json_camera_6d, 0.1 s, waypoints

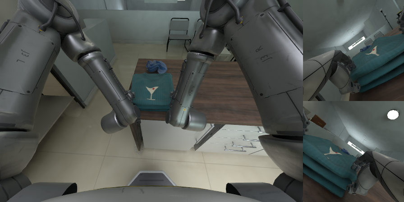R 129 5 608, -5 17 98, -3 -98 17, 50, tips 13 18 134, 25 84 135, 7 84 135, -11 84 132. L -117 7 605, 3 17 99, -1 99 -17, 50, tips 13 -18 134, 24 -84 135, 7 -84 135, -11 -84 131. Base. Head 0 49. Camera 1377, 0 -66 -75
{"right": {"position": [0.129, 0.005, 0.608], "rotation": [-0.998, 0.025, -0.060, -0.035, -0.984, 0.172], "gripper": 0.050, "thumb": [0.013, 0.018, 0.134], "index": [0.025, 0.084, 0.135], "middle": [0.007, 0.084, 0.135], "ring": [-0.011, 0.084, 0.132]}, "left": {"position": [-0.117, 0.007, 0.605], "rotation": [0.999, 0.006, -0.036, -0.012, 0.986, -0.165], "gripper": 0.050, "thumb": [0.013, -0.018, 0.134], "index": [0.024, -0.084, 0.135], "middle": [0.007, -0.084, 0.135], "ring": [-0.011, -0.084, 0.131]}, "base": [0.000, 0.000, 0.000], "head": [0.001, 0.849]}

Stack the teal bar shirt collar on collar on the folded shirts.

{"right": {"position": [0.133, 0.018, 0.591], "rotation": [-0.998, 0.025, -0.055, -0.041, -0.953, 0.300], "gripper": 0.048, "thumb": [0.014, 0.020, 0.134], "index": [0.025, 0.084, 0.135], "middle": [0.007, 0.084, 0.135], "ring": [-0.011, 0.084, 0.132]}, "left": {"position": [-0.122, 0.020, 0.588], "rotation": [0.999, 0.000, -0.037, -0.011, 0.954, -0.301], "gripper": 0.050, "thumb": [0.013, -0.018, 0.134], "index": [0.024, -0.084, 0.135], "middle": [0.006, -0.084, 0.135], "ring": [-0.011, -0.084, 0.131]}, "base": [0.001, 0.000, 0.000], "head": [0.014, 0.841]}
